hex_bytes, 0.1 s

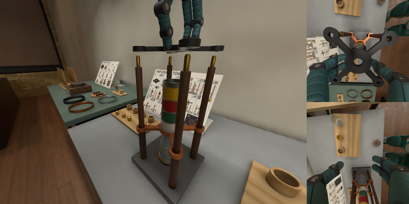R 271 9 52, 1 100 0, -71 1 -70, 68, tips 0 -43 145, 12 42 147, -12 42 146. L 56 -31 257, 1 100 2, -71 2 -70, 57, tips 0 39 145, 12 -35 146, -12 -36 146. Base. Head 43 23. Camera 1073, 0 39 92, 100 0 0

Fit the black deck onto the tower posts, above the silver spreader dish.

80080080080080080075780080080080080080080080080080B81F80D800800800A96800800800800800800800800800800800800800800
